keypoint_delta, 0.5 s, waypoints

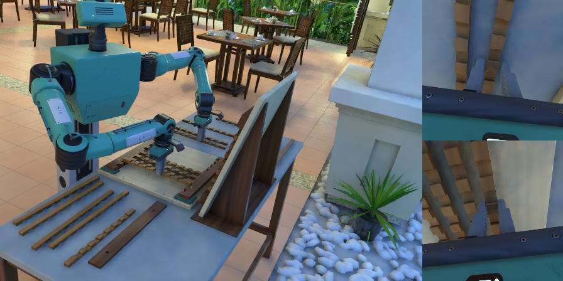R -108 808 1371, 0 100 0, -43 0 -90, 17. L 54 842 1810, 0 100 0, -45 0 -89, 26. Base. Camera 863, 5 43 90, 99 -13 0

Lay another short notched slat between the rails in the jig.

R498507498496500492504500508 L499508500508499516492499484 B500500500
